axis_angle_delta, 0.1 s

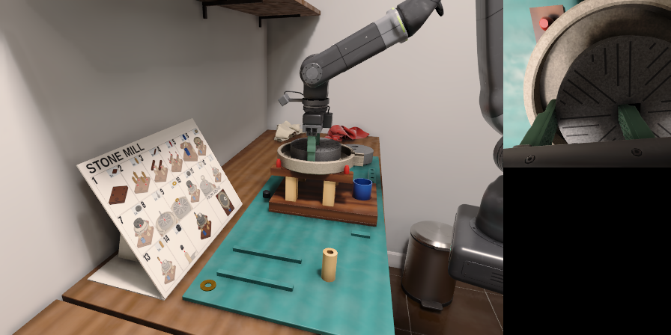R 534 58 978, 0 -2 -100, 25 -97 2, 61. Camera 206 862 1258, 52 -78 -35, -84 -55 -2

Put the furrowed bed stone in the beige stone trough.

position: 0.0 -0.1 0.0; rotation: 0.10 0.02 -1.00 0.5; gripper: 7.1
